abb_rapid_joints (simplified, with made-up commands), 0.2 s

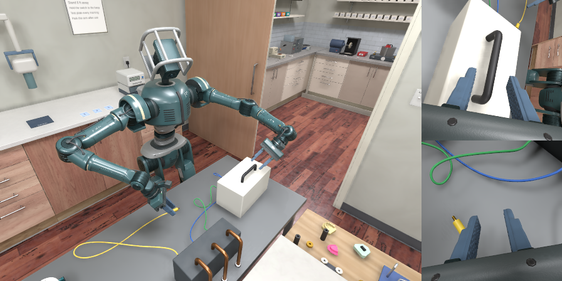R joints 54 82 -79 116 -95 37 -26, 418 -295 94, 37 42 -83, 81 -58 7, 34. L joints 83 20 -82 37 -51 94 -57, 574 110 217, -31 -67 -67, -87 -8 48, 44. Torso joints 484. Base. Camera 1022 -708 899, -58 62 -53, 72 69 2
T_ROB_R: MoveAbsJ [54.0,81.8,-79.3,115.8,-94.9,36.8,-26.0], v10, fine, tool0;
T_ROB_R: g_MoveTo 33.8;
T_ROB_L: MoveAbsJ [82.5,20.2,-82.4,37.2,-50.7,94.0,-56.5], v10, fine, tool0;
T_ROB_L: g_MoveTo 43.6;
Set_torso [483.9];
Set_base [0.0,0.0,0.0];

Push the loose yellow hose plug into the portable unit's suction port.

T_ROB_R: MoveAbsJ [51.8,81.0,-80.3,115.7,-86.4,39.6,-42.9], v300, fine, tool0;
T_ROB_L: MoveAbsJ [82.6,19.6,-82.6,35.8,-50.8,94.8,-57.1], v30, fine, tool0;
Set_base [0.1,0.0,0.0];
